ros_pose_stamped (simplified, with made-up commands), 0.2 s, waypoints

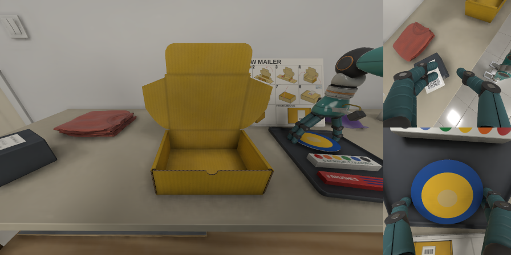R 574 -425 817, 1 2 -100, 0 100 2, 126, tips 0 -80 143, 12 74 146, -12 74 146. L 360 435 999, 50 -41 -77, -80 -55 -23, 36, tips 0 27 146, 12 -26 146, -12 -25 146. Base. Head 0 28. Camera 199 0 1059, 88 0 -47, 0 -100 0
right_pose: {position: {x: 0.5745, y: -0.4250, z: 0.8166}, orientation: {x: 0.000, y: 1.000, z: 0.009, w: 0.005}}
right_gripper: {position: 0.1261}
right_thumb: {thumb_x: 0.0000, thumb_y: -0.0799, thumb_z: 0.1428}
right_index: {index_x: 0.0115, index_y: 0.0741, index_z: 0.1458}
right_middle: {middle_x: -0.0115, middle_y: 0.0737, middle_z: 0.1460}
left_pose: {position: {x: 0.3602, y: 0.4355, z: 0.9991}, orientation: {x: 0.813, y: -0.471, z: 0.338, w: 0.057}}
left_gripper: {position: 0.0356}
left_thumb: {thumb_x: 0.0000, thumb_y: 0.0272, thumb_z: 0.1456}
left_index: {index_x: 0.0115, index_y: -0.0257, index_z: 0.1462}
left_middle: {middle_x: -0.0115, middle_y: -0.0252, middle_z: 0.1461}
base: {forward: 0.0000, left: 0.0000, turn_left: 0.000}
head: {pan: -0.001, tilt: 0.487}

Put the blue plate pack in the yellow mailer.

right_pose: {position: {x: 0.5745, y: -0.4250, z: 0.8174}, orientation: {x: 0.000, y: 1.000, z: 0.010, w: 0.005}}
right_thumb: {thumb_x: 0.0000, thumb_y: -0.0761, thumb_z: 0.1446}
right_index: {index_x: 0.0115, index_y: 0.0692, index_z: 0.1468}
right_middle: {middle_x: -0.0115, middle_y: 0.0686, middle_z: 0.1468}
left_pose: {position: {x: 0.3605, y: 0.4354, z: 0.9992}, orientation: {x: 0.813, y: -0.471, z: 0.338, w: 0.057}}
left_gripper: {position: 0.0360}
left_thumb: {thumb_x: 0.0000, thumb_y: 0.0275, thumb_z: 0.1451}
left_index: {index_x: 0.0115, index_y: -0.0258, index_z: 0.1460}
left_middle: {middle_x: -0.0115, middle_y: -0.0256, middle_z: 0.1462}
